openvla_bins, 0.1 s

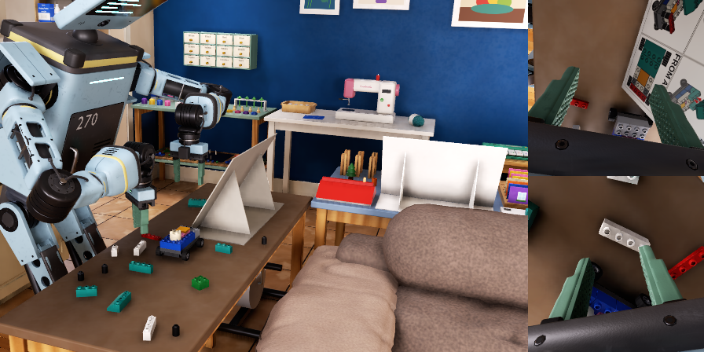R -349 142 1539, -3 96 27, -54 -24 81, 46. L -239 11 1733, -4 96 27, 95 12 -28, 70. Base. Camera 655, 4 -96 -28

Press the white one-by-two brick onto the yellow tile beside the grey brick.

118 131 126 127 143 131 106 128 128 128 128 128 128 163 128 128 128
